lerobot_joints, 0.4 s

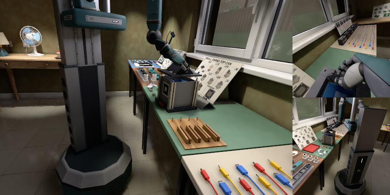R joints -33 59 118 -45 75, 494 323 946, 9 75 -66, 91 -33 -26, 6, tips 15 35 124, 23 54 124, 6 57 124. Torso joints 829. Base. Camera 959 -397 1095, -67 64 -36, 67 74 5
{"j1.pos": -32.8, "j2.pos": 59.3, "j3.pos": 118.1, "j4.pos": -44.7, "j5.pos": 75.2, "grip.pos": 6, "thumb_x.pos": 14.7, "thumb_y.pos": 35.0, "thumb_z.pos": 123.6, "index_x.pos": 22.5, "index_y.pos": 54.2, "index_z.pos": 124.3, "middle_x.pos": 6.3, "middle_y.pos": 56.9, "middle_z.pos": 124.1, "t1.pos": 829.1, "forward.pos": 0.0, "left.pos": 0.0, "turn_left.pos": 0.0}

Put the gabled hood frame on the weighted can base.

{"j1.pos": -33.0, "j2.pos": 59.7, "j3.pos": 117.9, "j4.pos": -45.3, "j5.pos": 75.2, "grip.pos": 0, "thumb_x.pos": 21.0, "thumb_y.pos": 54.9, "thumb_z.pos": 115.6, "index_x.pos": 21.1, "index_y.pos": 45.8, "index_z.pos": 121.0, "middle_x.pos": 5.5, "middle_y.pos": 47.4, "middle_z.pos": 119.9, "t1.pos": 829.2, "forward.pos": 0.0, "left.pos": 0.0, "turn_left.pos": 0.0}
